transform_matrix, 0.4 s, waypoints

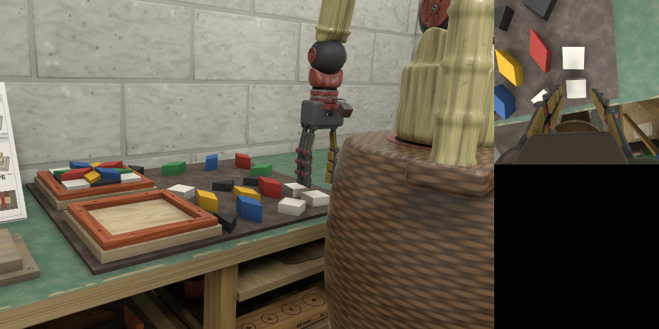R 377 -156 935, -1 1 -100, -34 -94 0, 61. Base. Camera -138 673 1186, 65 -73 -23, -74 -67 5
matrix: 0.940 -0.341 -0.008 0.377 -0.341 -0.940 0.006 -0.156 -0.010 -0.003 -1.000 0.935; gripper: 0.061
base: 0.000 0.000 0.000

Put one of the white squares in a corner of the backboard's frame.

matrix: 0.941 -0.339 -0.008 0.377 -0.339 -0.941 0.000 -0.156 -0.008 0.003 -1.000 0.903
